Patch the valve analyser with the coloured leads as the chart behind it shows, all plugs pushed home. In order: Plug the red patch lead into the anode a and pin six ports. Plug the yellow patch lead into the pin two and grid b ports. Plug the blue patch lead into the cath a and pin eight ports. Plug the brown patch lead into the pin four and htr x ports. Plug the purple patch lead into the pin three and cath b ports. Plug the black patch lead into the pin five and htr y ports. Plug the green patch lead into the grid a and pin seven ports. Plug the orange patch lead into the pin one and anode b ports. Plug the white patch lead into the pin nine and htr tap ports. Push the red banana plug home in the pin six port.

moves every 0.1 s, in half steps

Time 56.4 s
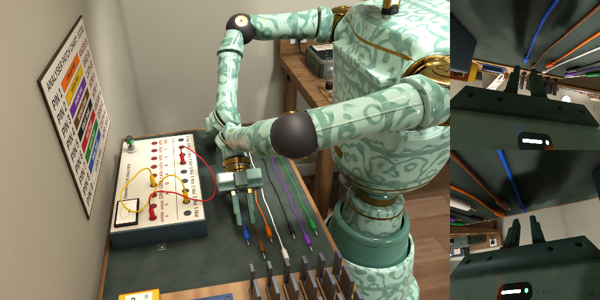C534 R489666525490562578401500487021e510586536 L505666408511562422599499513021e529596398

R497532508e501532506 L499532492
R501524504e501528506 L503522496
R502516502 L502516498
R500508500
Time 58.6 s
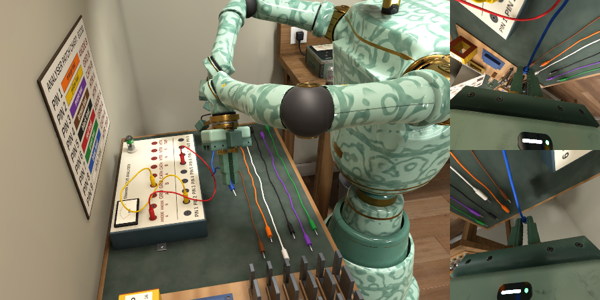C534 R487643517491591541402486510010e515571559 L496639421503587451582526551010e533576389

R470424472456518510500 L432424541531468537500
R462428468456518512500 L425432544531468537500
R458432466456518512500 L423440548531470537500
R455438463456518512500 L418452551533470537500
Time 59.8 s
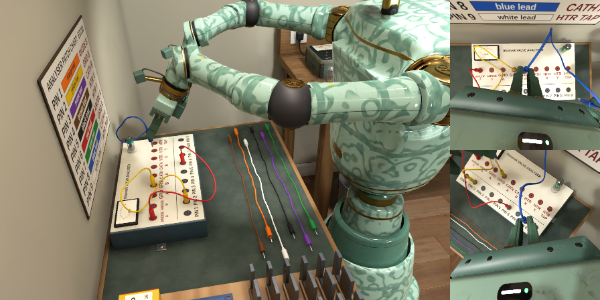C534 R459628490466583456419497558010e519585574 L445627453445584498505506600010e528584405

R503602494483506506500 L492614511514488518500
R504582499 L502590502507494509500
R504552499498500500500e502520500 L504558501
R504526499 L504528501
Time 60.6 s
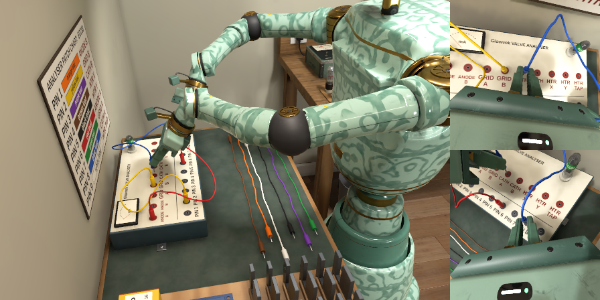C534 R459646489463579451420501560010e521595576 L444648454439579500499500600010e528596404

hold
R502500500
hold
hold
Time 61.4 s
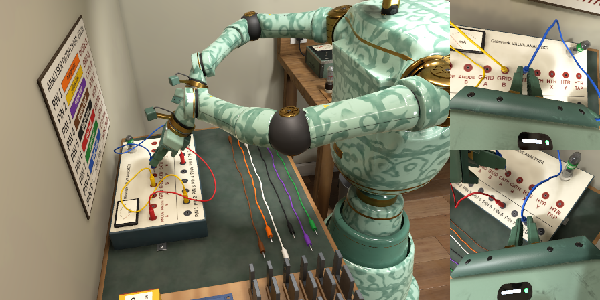C534 R460647489463579451420501560010e521595576 L444648454439579500499500600010e528596404

hold
R500502498500500502500 L498502498498500502500
R498506498499500504500 L497506495
R500508498 L498508498
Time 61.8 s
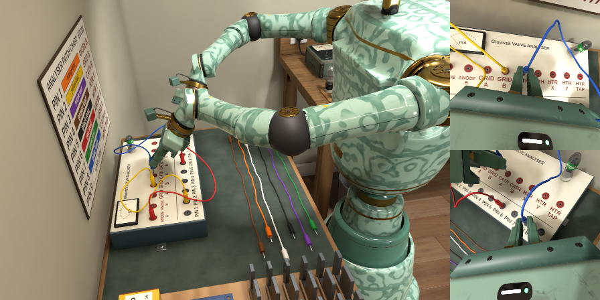C534 R459647489462578450420500560010e521596576 L443648453438579499499501600010e528597404

R500508500 L500506500
R502508500 L502508500
R502508500 L502510500
R502510500 L502510500
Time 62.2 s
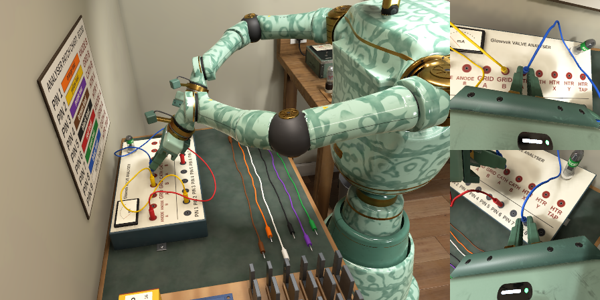C534 R459649489462578450420499560010e521597576 L443650453438578499499501600010e528598404

R500508500 L502508500
L502506500
hold
hold
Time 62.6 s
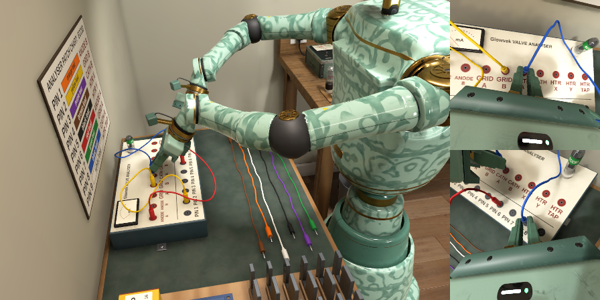C534 R459650489462578450420499561010e521598576 L443652453438578498499501600010e528599405

hold
R500510498 L502510500
R500520500 L502518500
R502526500 L502526502
R502526498 L502528502
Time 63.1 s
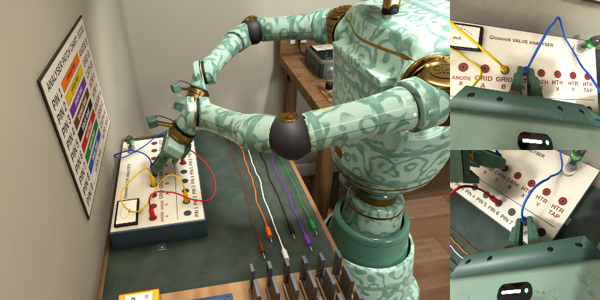C534 R459652489462578450420499561010e521599576 L443653453437578498499501600010e529600405

R500530498 L502530500
R500528498 L500528500
R500528500 L500528500
R500526500 L500526502
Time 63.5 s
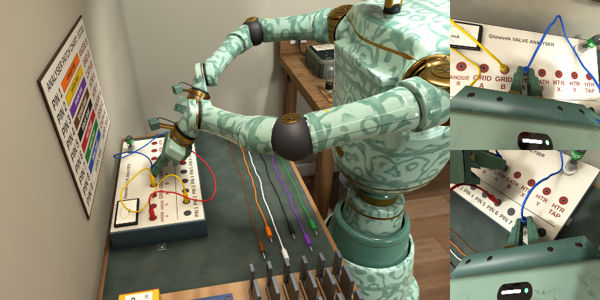C534 R459654489460576449421499561010e521600576 L443655453436577498499501600010e529601405

R500516500 L500516502
R500506500 L500506500
R500500498 L500500500
R500496498 L502496500
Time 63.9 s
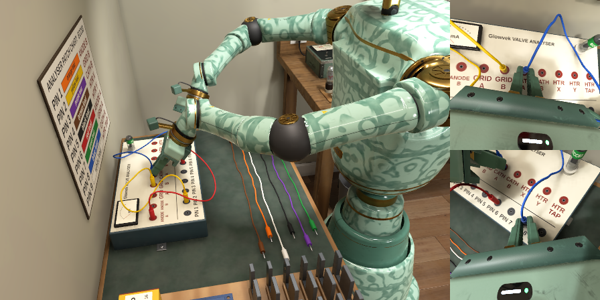C534 R459654489461578450420499560010e521600576 L443655453437578499499501600010e529601405

hold
R502496500
hold
hold
R502496500500500500510 L502496500500500500510
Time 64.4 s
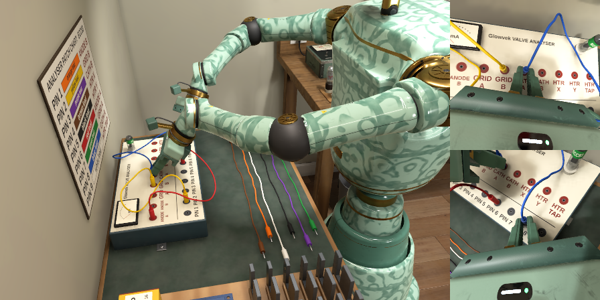C534 R459654489462578451420499560010e521599575 L443655453438579499499501600010e529601405

R502496500500500500507 L502496500500500500507
R502498500 L502498500
hold
R505492505 L508492499e499488494
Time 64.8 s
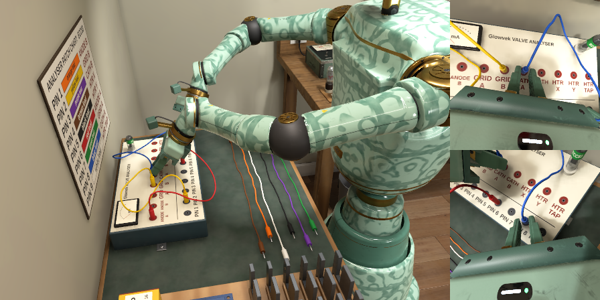C534 R459653489462578450420500561017e521599575 L443654453438579499499501600017e529600405

R514476516 L520476501
R522452527504498501500 L538448499496504497500
R529432538512494498500 L555420499489510488500
R531422541523490493500 L559400496481518479500
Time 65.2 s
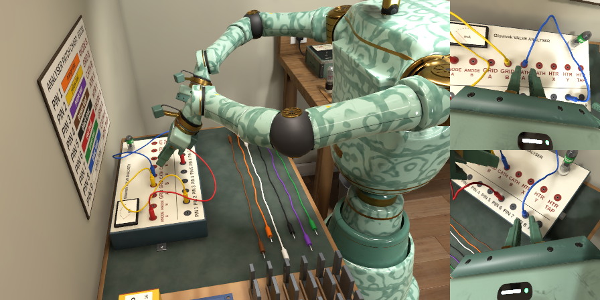C534 R463644494463580453419497559017e524594580 L451644453441580498502504600017e529593400

R527418536536486489500 L553390493474526470500
R522416529542484488500 L551390481470530466500
R519414523544482488500 L555398467469532463500
R525416522546482488500e485410451 L564418446467532461500
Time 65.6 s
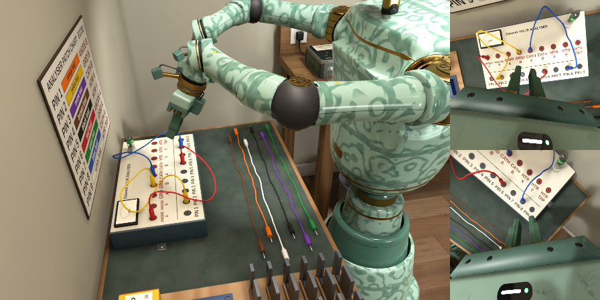C534 R468627501473593473413489548017e522579577 L462622450459591491525520595017e530577399

R537418521546484486500 L575444428467532461500
R552440521546484486504 L581470414467530463504
R565482523546482486500 L583496411469530463500
R569518526546482488500 L581514410467530461500
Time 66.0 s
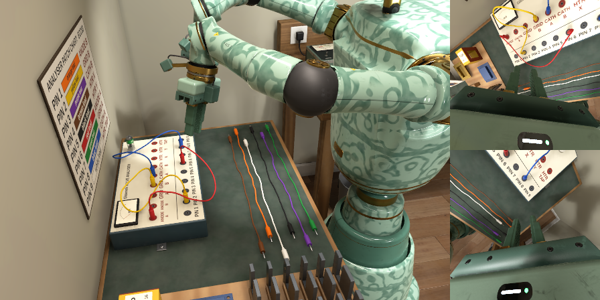C534 R478616505483599502407484532021e521564569 L478615434480595477551530580021e534568391

R563546525544484488500 L580528414467532461500
R554562522544484486500 L580542418467532463500
R542570516544482486500 L575556424467530463500
R536576515546482488500 L570568429467530461500
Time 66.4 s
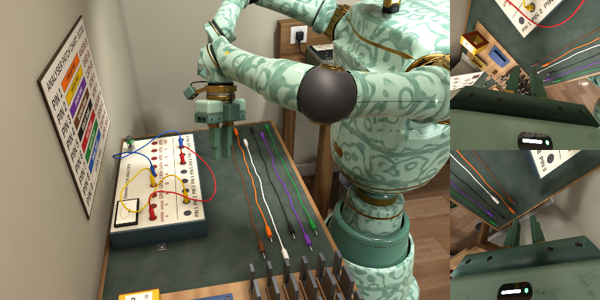C534 R489626510489595528403484517021e518562560 L493622419495592460573531561021e538567382

R530580514546482488500 L565578436467530461500
R526580514544484488500 L560586446467530463500
R525578511542484488500 L555592453469530463500
R521580511542484488500 L550600458469532463500e482568514
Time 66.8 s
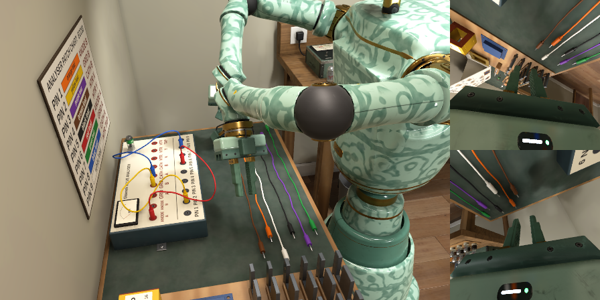C534 R495645513492580559400491498021e513568543 L507641405509577437592517534021e536575381

R517582508544482488500 L543604466469532463500e481580522
R511570506536484491500 L529590478476524470500
R508548503523490495500 L516560490484516482500
R506528503510496497500 L508534497493508493500
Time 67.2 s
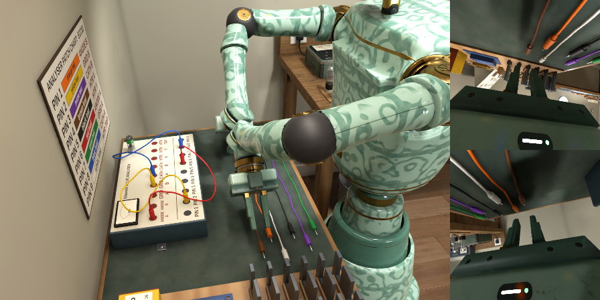C534 R498660514490563577401500487021e511580528 L513660400511562423599501515021e533589386

R502514500 L504516501
R500508500 L502510500500500500500
R500504500
hold
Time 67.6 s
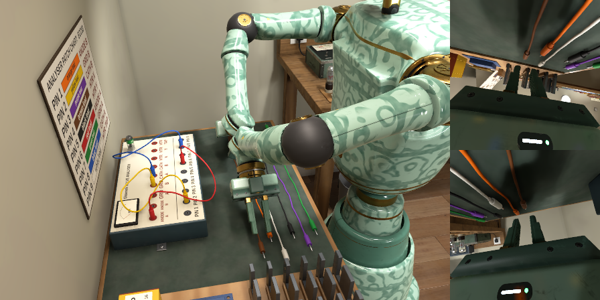C534 R498662514489562578401500486021e511582527 L514662400511561422599500514021e533592387

L500498500
hold
hold
R497516504 L499516494
R495534509 L497532490
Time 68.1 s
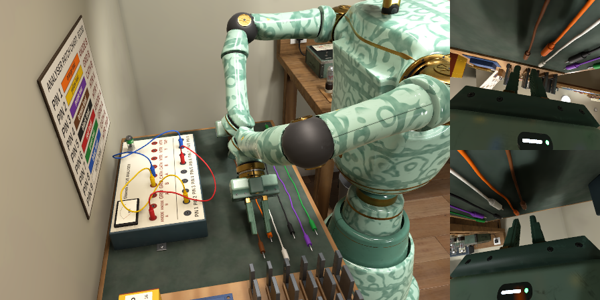C534 R497664514489562578401500486021e511583527 L514663399511562422599500514021e533593387

R497538510 L499538490
R499532508 L501532494
R501524504e499526504 L503524496e505528495
R502516500e500520502 L500516498e505522497
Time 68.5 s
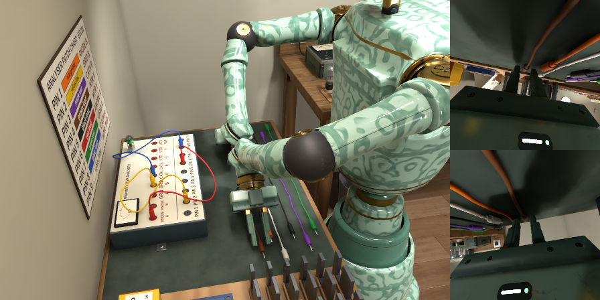C534 R497671516490562578401500487021e510590528 L513671397511561422599500514021e534599386

R500508500e500512500 L500508500
hold
hold
R500504500500500500479 L500504500500500500479
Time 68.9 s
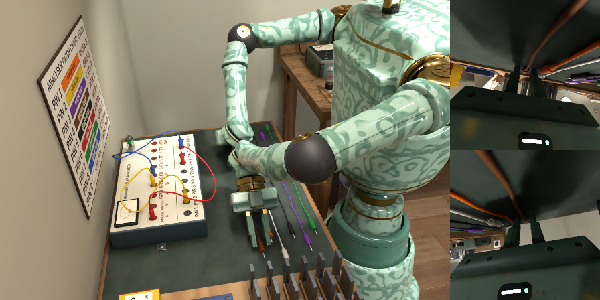C534 R497671516489562578401500487021e510591528 L513671397511561422599500514022e534600386

hold
hold
hold
hold
hold
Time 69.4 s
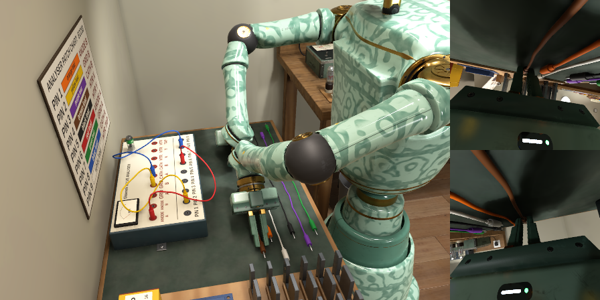C534 R497672516489561578401499486011e510591527 L514671397511561422599500514010e534600386

R503484494496502499500 L497484506504500503500
R502460488490504501500 L494460513509498505500
R493424477473510504500 L491424525524490513500
R487400466458514508500 L487400537537482521500e519432452
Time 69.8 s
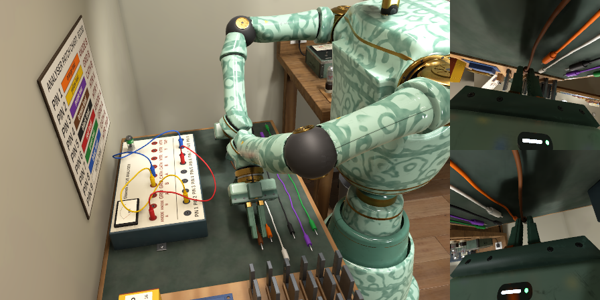C534 R496666514490566575401498488010e510583531 L512666399510565425599502515010e535593383

R471390460450518509500 L474390543545478526500
R457394460448518509500 L463392545547478527500
R441398460448518509500e514464571 L453396548549478527500
R431406458448518511500e512482556 L447402549547480525500
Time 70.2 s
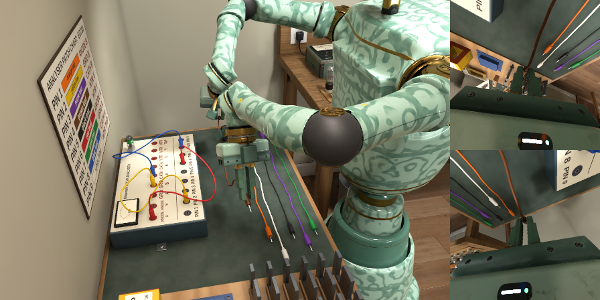C534 R488641505493590543401489505010e513569547 L505641410503589455593514535010e540581374

R419410455448518511500 L438408552547480527500
R414418454448516513500 L434416557547480527500
R406434447448516513500 L427430563547480527500e493512507
R399448440446518513500 L419444572547478527500
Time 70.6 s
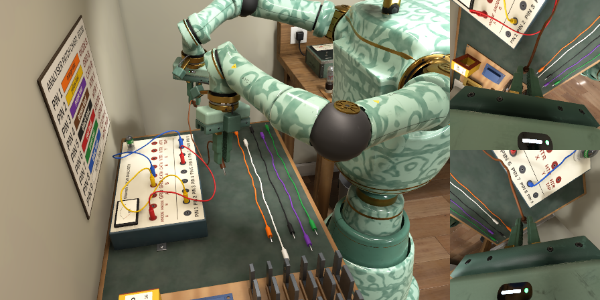C534 R470623494489599508403487522010e514569552 L491623422489599487583516553010e541579373

R394474431444518512500 L414474579547478527500
R395502429446518513500 L416504583547480529500
R408544433448518513500 L427546577547480529500
R422578439448518513500 L437580564548478529500
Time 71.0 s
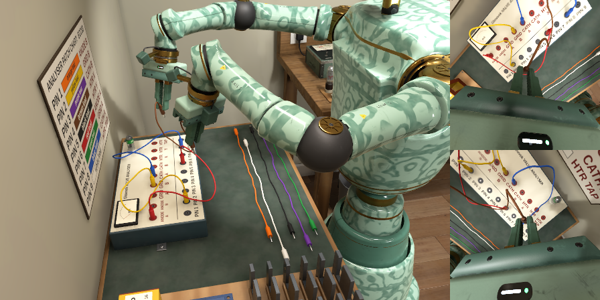C534 R449622480480594471408493539010e511580546 L473623438470594517571510570010e537590378

R444604454448516513500e500596516 L455604546549478529500
R464612467452514512500e507596525 L471610532543480526500
R484588484471510508500 L487586520526490518500
R495554493 L499554510509496507500
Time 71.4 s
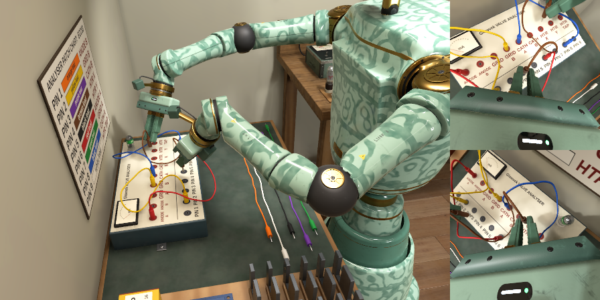C534 R439642473470579447413500549010e511597549 L466643445452580536560500580010e543612376

R501530496 L504530503
R502518498 L504518501500500500500
hold
R502504500 L502502502
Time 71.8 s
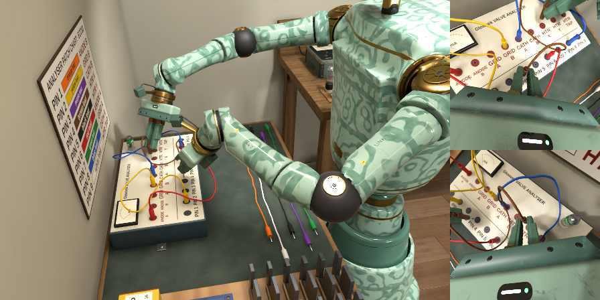C534 R439646473469579446413500550010e512600549 L466647446451579537560500580010e544615376

hold
hold
hold
R504506501498500502500 L502504500
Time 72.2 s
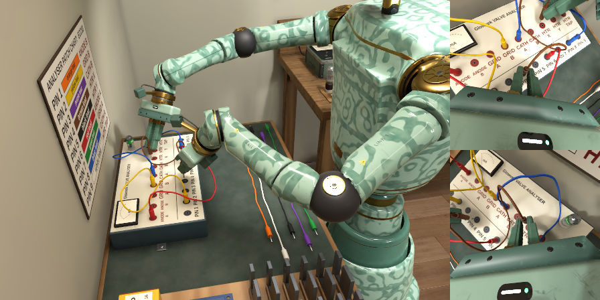C534 R439647473470579447413500550010e512600548 L466647446451579537560500580010e544615376

R504512501 L502506502
R505512507498500502500 L502506502
R504506513 L502504500
R506500515 L502506500
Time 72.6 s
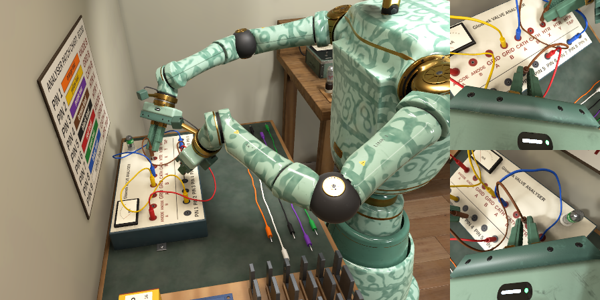C534 R440649474469578445413500550010e512602551 L466649446451579537560500580010e544615376

R504498513 L502508500
R503502508 L500512500
R502508502 L500512500
R502510500 L502510500
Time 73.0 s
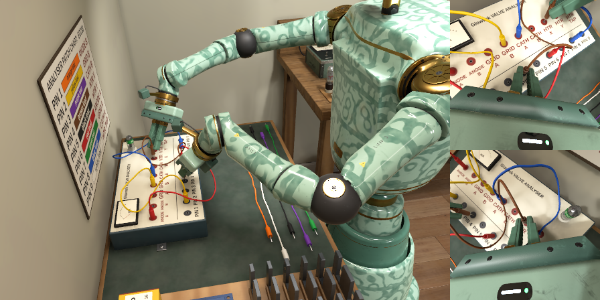C534 R440649476468578445413500550010e513602553 L466651446451579537560500580010e544617377

R502510498 L502508500
R502506498
hold
hold
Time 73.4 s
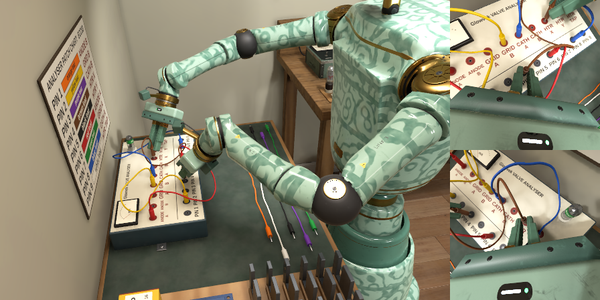C534 R440650476468577445413499550010e513603553 L466652446450579537560500580010e545617377

R502512498 L502512500
R502522498 L502520500
R502530498 L502528500
R502530498 L502530500
